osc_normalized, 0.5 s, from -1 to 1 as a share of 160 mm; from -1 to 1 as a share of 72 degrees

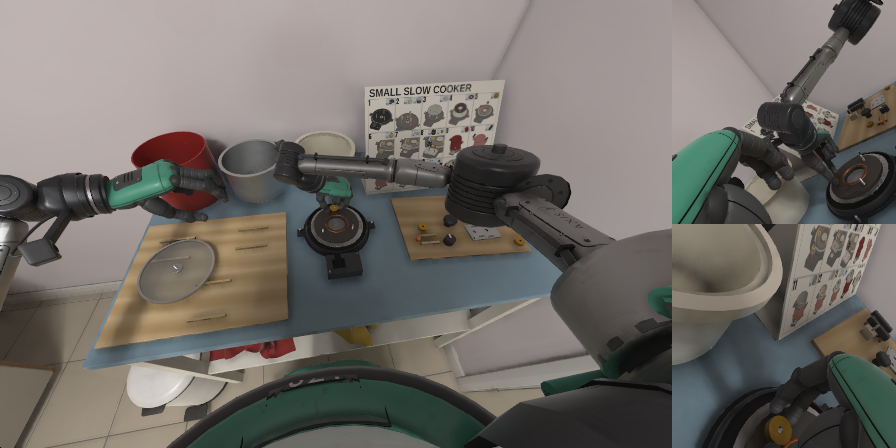R 525 -75 51, 1 -1 -100, 37 -93 1, 24, tips 14 28 124, 24 67 126, 5 66 125, -10 42 56, -22 42 51. L 427 176 197, 20 -55 -81, -27 77 -58, 46, tips 15 -16 125, 24 -77 125, 6 -77 125, -10 -40 66, -21 -39 60. Base. Head -9 48. Camera 103 -11 513, 61 -10 -79, -16 -99 1

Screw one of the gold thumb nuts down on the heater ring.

[-0.008, -0.013, -0.004, -0.009, 0.012, 0.826, 0.41, 0.006, -0.011, 0.000, 0.000, -0.004, -0.006, 0.006, 0.007, -0.004, 0.003, -0.010, 0.026, 0.003, -0.014, 0.039, 0.000, 0.000, 0.000, 0.000, 0.000, 0.000, 0.04, 0.000, 0.000, 0.000, 0.000, 0.000, 0.000, 0.000, 0.000, 0.000, 0.000, 0.000, 0.000, 0.000, 0.000, 0.000, 0.000, 0.000, 0.000, 0.000, 0.000]
